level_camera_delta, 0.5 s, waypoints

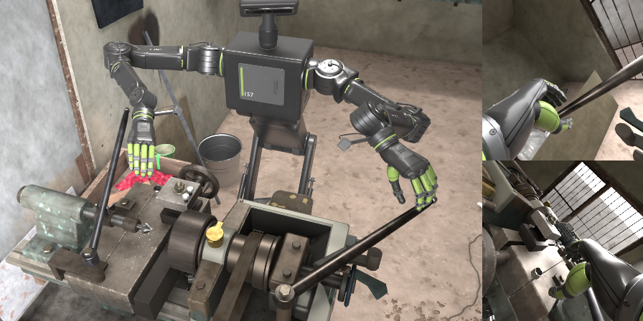R -302 817 914, -10 83 -55, 25 -51 -82, 73, tips 15 3 125, 21 90 126, 4 91 125, -12 92 122, -27 91 109. L 365 750 700, 24 90 -35, -50 43 75, 34, tips 15 -21 125, 21 -71 126, 4 -69 126, -12 -70 122, -28 -72 110. Camera 1940, -3 66 76, 100 4 0

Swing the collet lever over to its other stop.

R500500501500500500501t500500500i500500500m500500500r500500500l500502499 L505521492500500500467t501488498i500513498m500508499r500511499l500512500
